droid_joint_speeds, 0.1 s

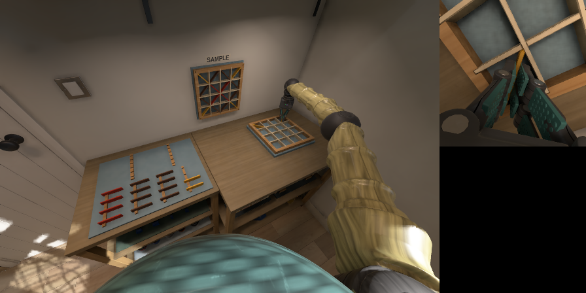R joints 87 35 85 33 92 86 -154, 986 -559 850, -2 -3 -100, 47 88 -4, 5. Torso joints 601. Base. Camera 132 -10 1452, 71 -8 -70, -11 -99 0

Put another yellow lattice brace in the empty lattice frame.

[-0.01, -0.02, 0.00, -0.05, 0.00, -0.01, -0.03, 1.00, 0.000, 0.000, 0.000, 0.00]
